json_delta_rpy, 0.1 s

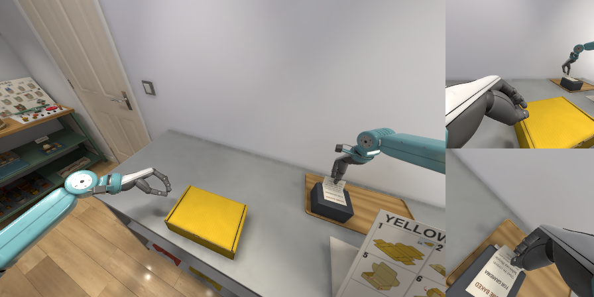R 498 -494 110, -38 19 -91, 81 -40 -42, 0, tips 16 40 125, 21 54 126, 4 55 125. L 444 178 162, -25 -72 -64, -90 42 -12, 2, tips 15 -38 124, 21 -55 125, 4 -56 125. Base. Camera 128 -4 604, 77 -4 -64, -5 -100 0

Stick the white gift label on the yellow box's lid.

{"right": {"middle": {"middle_x": 0.0, "middle_y": 1.0, "middle_z": -0.4}}}
